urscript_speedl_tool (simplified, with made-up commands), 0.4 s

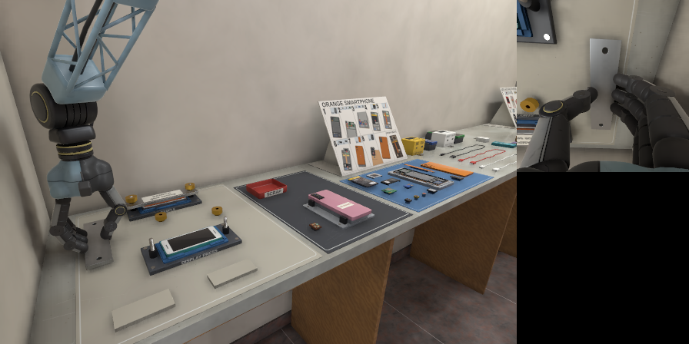R -364 326 530, 0 100 0, -85 0 -53, 24, tips 0 -21 176, 30 26 178, 0 26 178, -30 26 178. Base. Camera 358, 0 33 94, 100 1 0

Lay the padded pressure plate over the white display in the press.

speedl(in_tool([0.002, -0.002, -0.102, 0.00, 0.00, 0.00]), a=5)
rq_move(240)
set_thumb([0.000, 0.000, 0.000])
set_index([0.000, 0.000, 0.000])
set_middle([0.000, 0.000, 0.000])
set_ring([0.000, 0.000, 0.000])
set_base([0.000, 0.000, 0.000])
